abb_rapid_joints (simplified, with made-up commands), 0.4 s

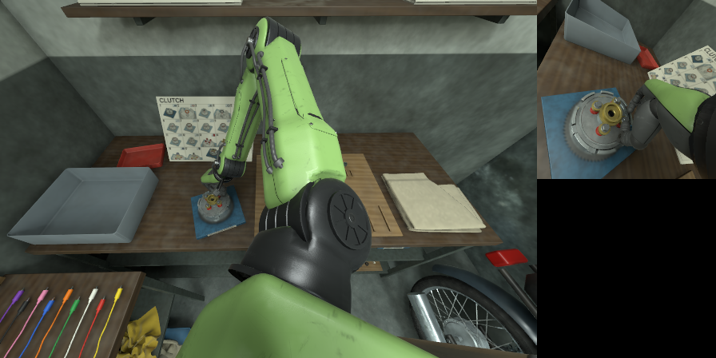R joints -57 123 124 -38 127, 418 -338 93, -3 0 -100, 100 -9 -3, 9, tips 18 30 106, 17 65 108, 7 44 74, -10 40 66. Torso joints 773. Base. Head -66 52. Camera 81 -69 671, 25 -56 -79, -91 -41 0
MoveAbsJ [-57.0,123.2,123.7,-37.6,127.1], v10, fine, tool0;
g_MoveTo 9.5;
Set_thumb [17.6,29.8,106.5];
Set_index [17.5,64.7,108.0];
Set_middle [6.5,43.8,73.8];
Set_ring [-10.3,40.1,65.7];
Set_torso [772.9];
Set_base [0.0,0.0,0.0];
Set_head [-66.0,52.1];

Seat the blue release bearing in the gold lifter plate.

MoveAbsJ [-51.0,112.1,126.3,-39.4,112.6], v150, fine, tool0;
g_MoveTo 23.8;
Set_thumb [16.6,19.8,108.5];
Set_index [16.5,73.7,108.0];
Set_middle [6.5,43.9,74.0];
Set_ring [-10.3,40.1,65.9];
